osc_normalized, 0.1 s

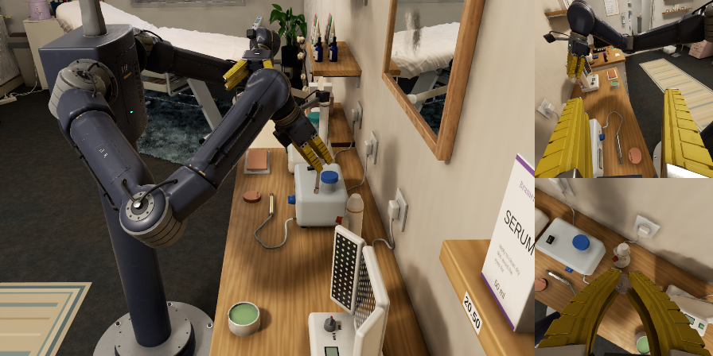R 638 -335 299, 50 22 -84, 42 -91 2, 9. L 449 -24 386, -17 -94 -29, -98 18 -2, 110. Camera 547 -1266 801, -3 86 -50, 100 3 -2

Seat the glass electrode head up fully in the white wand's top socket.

[0.126, 0.062, 0.002, 0.011, -0.011, 0.025, 0.99, 0.000, 0.000, 0.000, 0.000, 0.000, 0.000, -1.00]
